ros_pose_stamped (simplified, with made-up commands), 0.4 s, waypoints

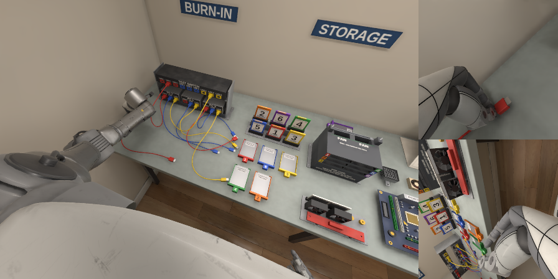R 229 -224 89, 62 71 32, 49 -4 -87, 9, tips 16 33 135, 16 68 135, 7 47 80, -11 44 71. L 604 668 14, 4 0 -100, -23 -97 -1, 0, tips 18 -47 133, 18 -56 135, 7 -47 75, -11 -44 66. Base. Head 22 55. Camera 117 27 756, 53 22 -82, 38 -93 0
right_pose: {position: {x: 0.2286, y: -0.2240, z: 0.0893}, orientation: {x: -0.578, y: 0.091, z: -0.431, w: 0.687}}
right_gripper: {position: 0.0086}
right_thumb: {thumb_x: 0.0156, thumb_y: 0.0326, thumb_z: 0.1345}
right_index: {index_x: 0.0164, index_y: 0.0682, index_z: 0.1353}
right_middle: {middle_x: 0.0072, middle_y: 0.0467, middle_z: 0.0801}
right_ring: {ring_x: -0.0107, ring_y: 0.0438, ring_z: 0.0709}
left_pose: {position: {x: 0.6041, y: 0.6684, z: 0.0141}, orientation: {x: -0.993, y: 0.117, z: -0.019, w: 0.001}}
left_gripper: {position: 0.0000}
left_thumb: {thumb_x: 0.0180, thumb_y: -0.0467, thumb_z: 0.1329}
left_index: {index_x: 0.0178, index_y: -0.0565, index_z: 0.1352}
left_middle: {middle_x: 0.0068, middle_y: -0.0470, middle_z: 0.0747}
left_ring: {ring_x: -0.0111, ring_y: -0.0437, ring_z: 0.0664}
base: {forward: 0.0000, left: 0.0000, turn_left: 0.000}
head: {pan: 0.385, tilt: 0.959}

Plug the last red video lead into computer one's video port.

right_pose: {position: {x: 0.2303, y: -0.2234, z: 0.0892}, orientation: {x: -0.578, y: 0.091, z: -0.431, w: 0.687}}
right_gripper: {position: 0.0094}
right_thumb: {thumb_x: 0.0154, thumb_y: 0.0324, thumb_z: 0.1339}
right_index: {index_x: 0.0164, index_y: 0.0680, index_z: 0.1353}
right_middle: {middle_x: 0.0071, middle_y: 0.0469, middle_z: 0.0793}
right_ring: {ring_x: -0.0107, ring_y: 0.0439, ring_z: 0.0706}
left_pose: {position: {x: 0.6040, y: 0.6678, z: 0.0164}, orientation: {x: -0.993, y: 0.118, z: -0.017, w: -0.002}}
left_thumb: {thumb_x: 0.0180, thumb_y: -0.0512, thumb_z: 0.1314}
left_index: {index_x: 0.0188, index_y: -0.0498, index_z: 0.1333}
left_middle: {middle_x: 0.0068, middle_y: -0.0469, middle_z: 0.0749}
left_ring: {ring_x: -0.0111, ring_y: -0.0437, ring_z: 0.0662}
base: {forward: -0.0001, left: 0.0000, turn_left: 0.000}
